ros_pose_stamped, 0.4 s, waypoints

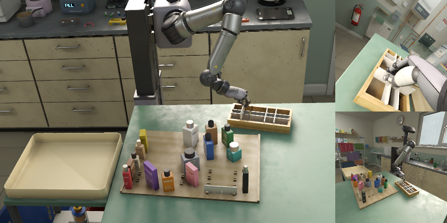R 351 -342 64, 29 22 -93, 92 -32 21, 0, tips 13 35 104, 21 43 106, 5 44 105, -8 36 47. Base. Camera 268 -1876 1102, -13 81 -57, 99 10 -8
pose: {position: {x: 0.3510, y: -0.3417, z: 0.0635}, orientation: {x: -0.793, y: -0.581, z: -0.183, w: 0.002}}
gripper: {position: 0.0000}
thumb: {thumb_x: 0.0132, thumb_y: 0.0350, thumb_z: 0.1036}
index: {index_x: 0.0209, index_y: 0.0433, index_z: 0.1060}
middle: {middle_x: 0.0054, middle_y: 0.0444, middle_z: 0.1052}
ring: {ring_x: -0.0082, ring_y: 0.0359, ring_z: 0.0472}
base: {forward: 0.0000, left: 0.0000, turn_left: 0.000}

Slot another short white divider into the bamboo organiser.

pose: {position: {x: 0.3510, y: -0.3415, z: 0.0568}, orientation: {x: -0.793, y: -0.581, z: -0.183, w: 0.002}}
thumb: {thumb_x: 0.0191, thumb_y: 0.0681, thumb_z: 0.0826}
index: {index_x: 0.0137, index_y: 0.0227, index_z: 0.0951}
middle: {middle_x: 0.0034, middle_y: 0.0266, middle_z: 0.0934}
ring: {ring_x: -0.0082, ring_y: 0.0355, ring_z: 0.0472}
base: {forward: 0.0002, left: 0.0002, turn_left: 0.000}
